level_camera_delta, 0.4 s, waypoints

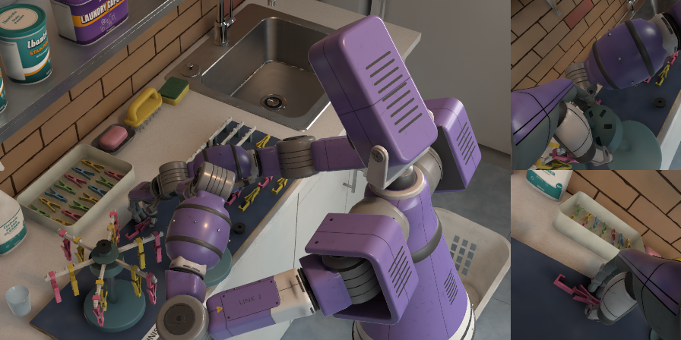R -267 1450 1371, 0 100 0, -79 0 62, 20, tips 15 29 124, 24 64 125, 6 64 125, -10 40 66. L -114 1263 1208, 0 100 0, 51 0 -86, 65, tips 15 -8 125, 25 -88 125, 6 -89 126, -10 -43 56. Base. Camera 1477, 1 68 73, 100 -1 0

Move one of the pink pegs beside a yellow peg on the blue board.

R501499500500500500489t500505500i500495500m500493500r500500500 L501495500500500500485t504452486i497526497m501526494r500500500 B500500500
